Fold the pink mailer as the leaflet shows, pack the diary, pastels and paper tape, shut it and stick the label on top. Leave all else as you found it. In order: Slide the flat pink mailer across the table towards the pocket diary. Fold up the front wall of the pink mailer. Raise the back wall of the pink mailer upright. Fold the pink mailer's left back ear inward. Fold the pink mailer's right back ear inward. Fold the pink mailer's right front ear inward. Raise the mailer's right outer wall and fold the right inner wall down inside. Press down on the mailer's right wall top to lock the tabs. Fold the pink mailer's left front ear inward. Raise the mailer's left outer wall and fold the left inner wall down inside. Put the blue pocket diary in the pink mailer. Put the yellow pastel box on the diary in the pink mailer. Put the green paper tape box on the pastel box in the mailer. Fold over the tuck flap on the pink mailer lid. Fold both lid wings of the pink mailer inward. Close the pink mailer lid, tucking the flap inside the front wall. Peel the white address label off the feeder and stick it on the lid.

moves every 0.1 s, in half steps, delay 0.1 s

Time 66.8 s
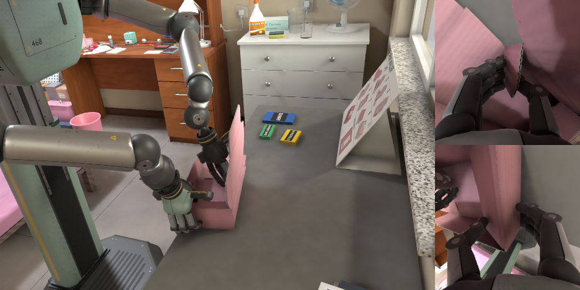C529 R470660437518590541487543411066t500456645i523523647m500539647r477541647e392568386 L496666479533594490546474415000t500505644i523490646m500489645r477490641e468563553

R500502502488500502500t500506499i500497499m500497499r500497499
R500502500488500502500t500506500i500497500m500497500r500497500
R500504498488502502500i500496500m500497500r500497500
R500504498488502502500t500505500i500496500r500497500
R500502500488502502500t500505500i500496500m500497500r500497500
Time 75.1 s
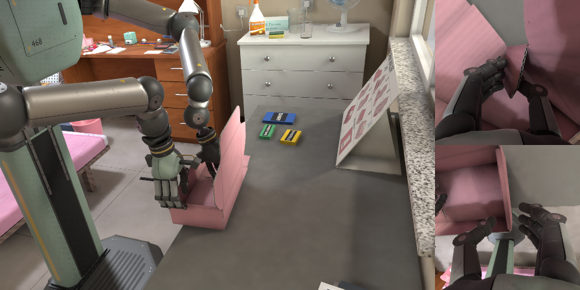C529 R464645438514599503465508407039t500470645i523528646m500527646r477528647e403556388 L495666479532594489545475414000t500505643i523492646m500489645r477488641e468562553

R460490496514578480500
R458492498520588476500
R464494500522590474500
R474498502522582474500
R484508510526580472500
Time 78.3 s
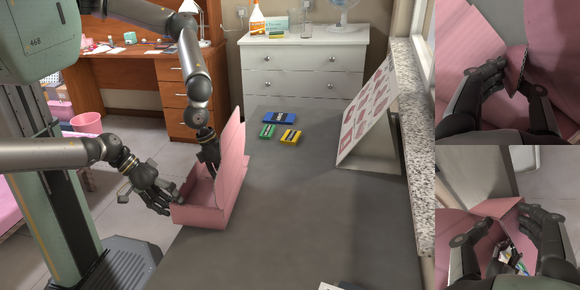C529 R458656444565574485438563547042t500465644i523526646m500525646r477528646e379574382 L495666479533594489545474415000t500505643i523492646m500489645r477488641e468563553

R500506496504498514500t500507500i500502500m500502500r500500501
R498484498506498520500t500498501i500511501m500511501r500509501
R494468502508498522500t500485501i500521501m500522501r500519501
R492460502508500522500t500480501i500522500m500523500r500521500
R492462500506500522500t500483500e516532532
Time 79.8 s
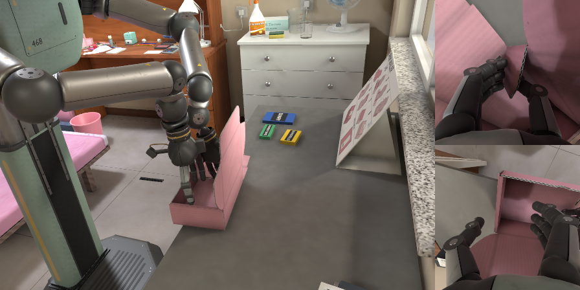C529 R474643443508599494507506600085t500448645i523550647m500550647r477551647e414555400 L495666479532594489545475414000t500505643i523492646m500489645r477488641e468562553

R514560498504528510500e526504542
R510570500504516506500e516524540
R506570504502508504500
R504558506
R500546510
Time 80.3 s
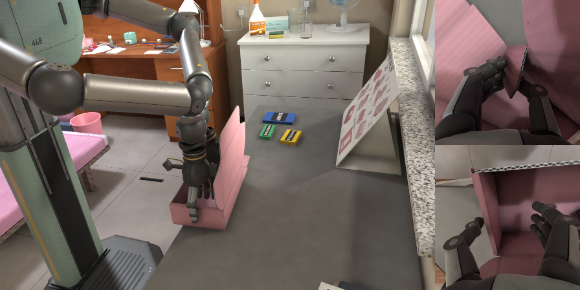C529 R477659443499600496526504596085t500448645i523550647m500550647r477551647e420556411 L495666479532594489545475414000t500505643i523492646m500489645r477488641e468562553

R500538508
R500528504
R500522504
R498520502
Ri500502501m500502501
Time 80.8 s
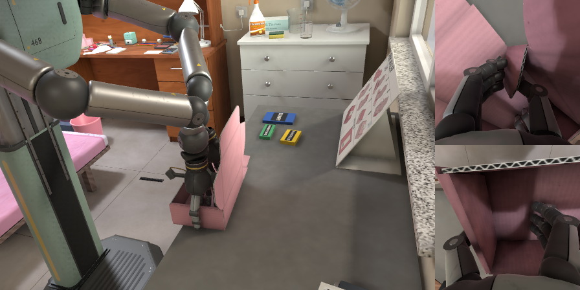C529 R477666444500600497526503597083t500448645i523549646m500549646r477549646e421561415 L495666479532594489545475414000t500505643i523492646m500489645r477488641e468562553

Ri500503501m500503501
Rm500504501r500503501
R498516500494502502500i500504501
Rm500505501r500504501 Lt500487493i500508497m500506498r500500501
Ri500504500 Lt500499499i500501500m500501500
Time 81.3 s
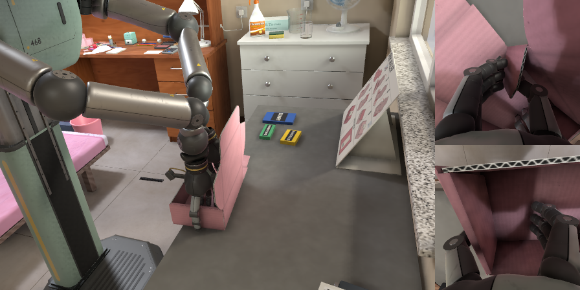C529 R477666444500600499526501597084t500448645i523549647m500549647r477550647e420561414 L495666479532594489545475414000t500505644i523492646m500489645r477488640e468562553

Ri500505500m500505500 Lt500501500i500499500m500499500r500499500
Rr500504500
Rm500505500 Lt500500499i500499500m500498500r500498501
Ri500505500m500505500 Lt500500499i500498500m500497501r500497502
Rm500506500r500504500 Lt500503499i500495500m500493501r500493502
Lt500512500i500490500m500486502r500482506
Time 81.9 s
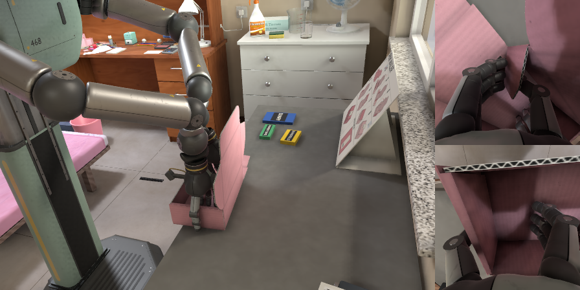C529 R477666444500600499526501597084t500448645i523550646m500550646r477550647e420561414 L495666479533594489545475414001t500509644i523490646m500490644r477489639e468563553

Ri500505500 Lt500520501i500487501m500479503r500472508
Lt500519501i500486501m500475503r500469507
Lm500473502r500465506
Lt500506500i500494500m500475502r500462505
Li500497500m500477502r500461504
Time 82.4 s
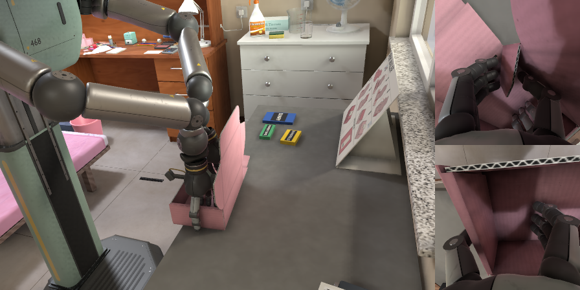C529 R477666444500600499526501597086t500448645i523551646m500551646r477551646e420561414 L496665477533594488545474415036t500528645i523474647m500474644r477479641e468562553

Lm500480502r500460503
Rr500503501 Lm500487502r500473506
Ri500504501m500505501 Lm500500502r500493506
Lm500502502r500498505
Lm500503502r500497505
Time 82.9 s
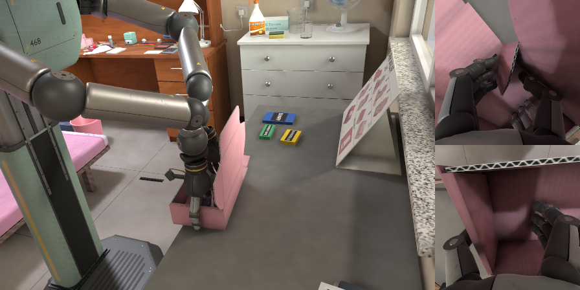C529 R477666444500600499526501597086t500448645i523551647m500551647r477551647e420561414 L495665478532594489545475415041t500529645i523473647m500470645r477477642e468562552

Lm500501502r500495504
R500518506 Lm500498502r500491505
Ri500505500m500506500 L498520504r500488505
L498514504500498498500m500496503r500485506
Rr500504500 L498492504498496496500m500495503r500483506
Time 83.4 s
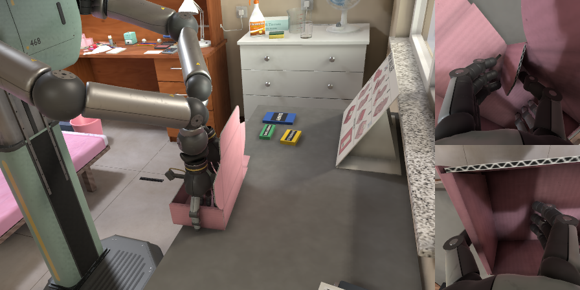C529 R477666444500600499526501597085t500448645i523550647m500550647r477551647e420561414 L495665479532594489545475414036t500529645i523473647m500475645r477482642e468562553

Rm500507500 L494458504498492496500r500480507
L492432506496488496500m500499500r500483504
Ri500505500 L490426504494484496500r500499500
Rm500506500 L490444514488478502500m500502499r500507498
Rr500503500 L494470534476468514500r500509498
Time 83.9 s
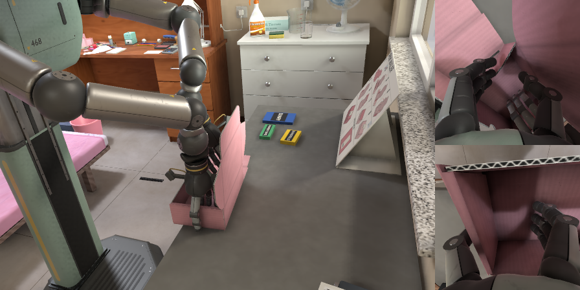C529 R477666444500600499526501597086t500447645i523551647m500551647r477551647e420561414 L493651479535593489553470421040t500529645i523473647m500471647r477465649e470558557

L498490560466460528500
L501498582456452542500
Ri500504500 L505500582456452548500
L506502562464458546500
L506522532476468542500
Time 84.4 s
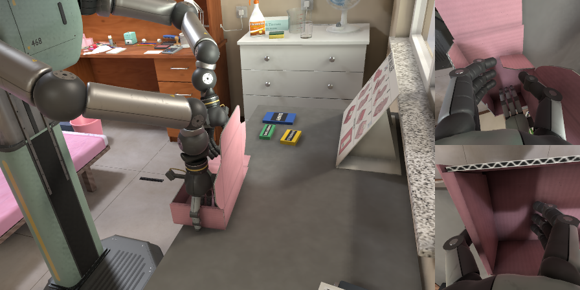C529 R478666444500600499526501597087t500448645i523552647m500552647r477552647e420561414 L492648497513594467588474460039t500529645i523473647m500472647r477472647e466559587

Rm500503500r500501500 L506556508488476536500
Ri500501500 L500566492496486528500e504528462
Ri500499500m500499500r500499500 L492542484502496516500
Ri500498500m500497500 L488512478506502506500
Ri500496501m500496500r500497501 L480500472508504500500
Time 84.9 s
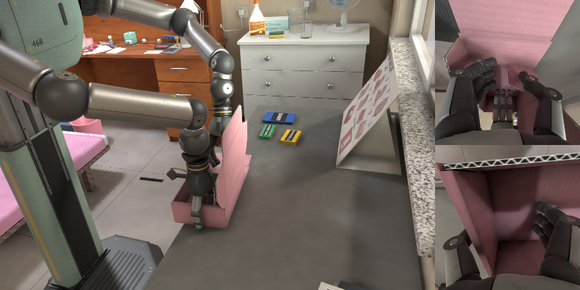C529 R478666445500600500526500596092t500448645i523556646m500557646r477554646e420561414 L492659497495592462597496476039t500529645i523473647m500472647r477472647e464564586

Ri500495501m500495501r500496501 L480500466508504494500
Rm500494501 L482502460510500486500
Ri500494501m500493501r500496501 L488504458510496478500
Rm500493501 L492504460508496474500
Ri500494502m500492501r500496502 L496506462508496472500
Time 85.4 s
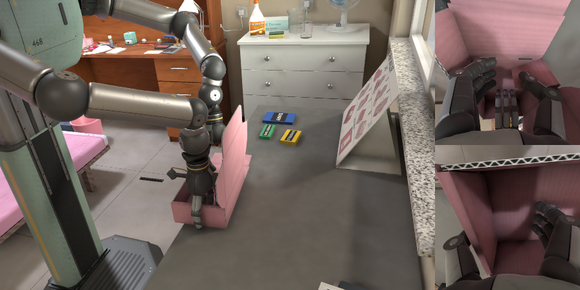C529 R478666445501600500526500596090t500448645i523554646m500555646r477553646e420561414 L488660488505595469596486475039t500529645i523473647m500472647r477472647e465565578

Ri500493502m500491501r500496502 L502506464506496472500t500500501
Rm500491501r500496502 L506506468502496472500
Ri500493501r500495501 L512506472500496474500
Ri500492501 L514508476500496476500t500501500
Ri500492501 L518506478498498482500
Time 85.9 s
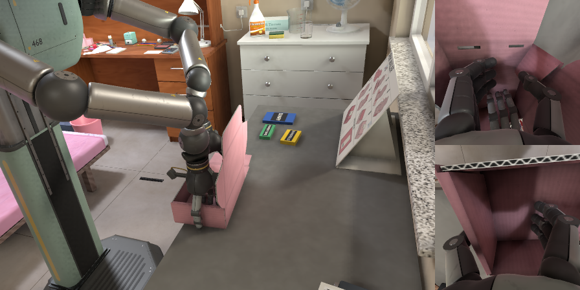C529 R478666446501600500526500596085t500447645i523553647m500550647r477552647e420561414 L491662478532591473590462478039t500529645i523473647m500472647r477472647e465569570

Ri500492501 L510502486
Ri500491501 L496494494502500504500
L480482502504502516500
Ri500491501 L464468508506500526500
Rm500497501 L456448516504490532500
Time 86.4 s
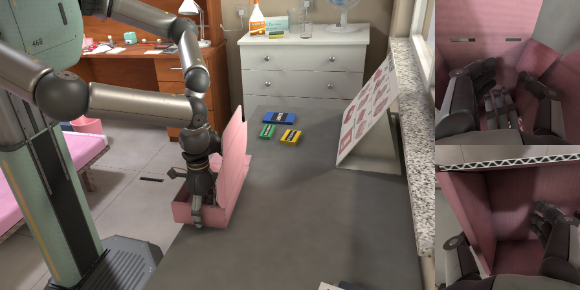C529 R478666446501600500526500596085t500447645i523553647m500550647r477551647e420561414 L490660478528592474591466478039t500529645i523473647m500472647r477472647e465569568

Ri500490501 L454420524496472534500
Rr500495501 L456412536492458532500e508470538
Rm500498501 L456426548494456526500
Ri500490501r500495500 L458448560494460520500
Ri500490500 L460462572494466518500e492472576
